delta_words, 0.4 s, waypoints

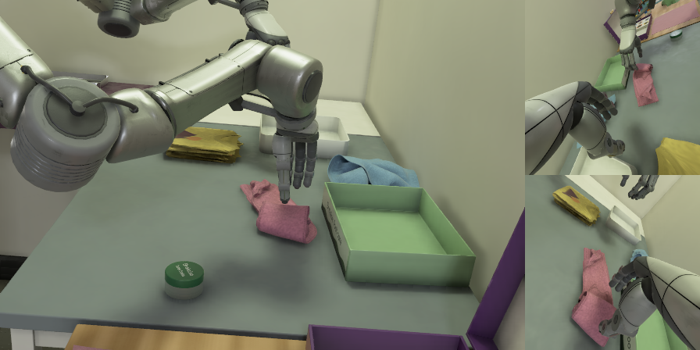R 76 387 950, 4 100 -6, 25 5 97, 65, tips 12 11 134, 25 91 136, 7 91 136, -12 92 132. L 22 274 1277, 0 100 0, -65 0 76, 48, tips 13 -18 134, 25 -82 136, 7 -83 135, -11 -83 131. Base. Camera 467, 3 36 93, 100 -8 0

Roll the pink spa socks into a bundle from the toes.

R left 2 down 6 near 35 tipaway 24 cw 12 tipright 6 open 1t500499500i500500500m500499500r500500500 L near 1 tipaway 0 close 1t500500500i500500500m500499500r500500500 B500500500
